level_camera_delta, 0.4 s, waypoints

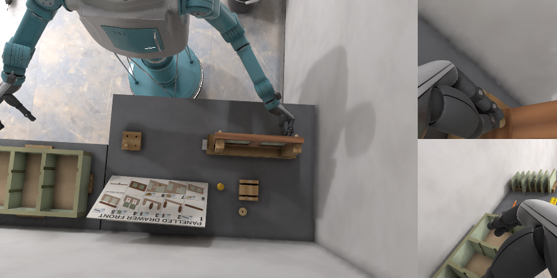R -629 1079 186, 25 55 -80, -97 13 -21, 96, tips 15 -12 123, 21 106 124, 4 106 125. L 330 1379 177, -2 -1 -100, -86 -51 2, 0, tips 13 -44 123, 23 -47 125, 6 -54 123. Base. Camera 2244, 0 99 12, 100 0 0

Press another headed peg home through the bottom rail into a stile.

R501501498500500500500 L500500497500500500501t502496499i499501499m500499501 B500500499
